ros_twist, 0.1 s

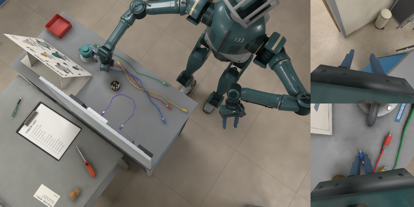R 520 -508 877, 2 -7 -100, -91 -42 1, 13. L 446 268 1060, 45 42 -79, 67 -74 -1, 47. Base. Camera 935 126 2431, -25 -16 -95, -59 81 2

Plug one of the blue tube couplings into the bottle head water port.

right_twist: {linear: {x: 0.000, y: 0.000, z: 0.000}, angular: {x: 0.00, y: 0.00, z: 0.00}}
right_gripper: {position: 0.032}
left_twist: {linear: {x: 0.043, y: -0.128, z: 0.000}, angular: {x: 0.00, y: 0.00, z: -0.09}}
left_gripper: {position: 0.047}
cmd_vel: {linear: {x: 0.000, y: 0.000}, angular: {z: 0.00}}
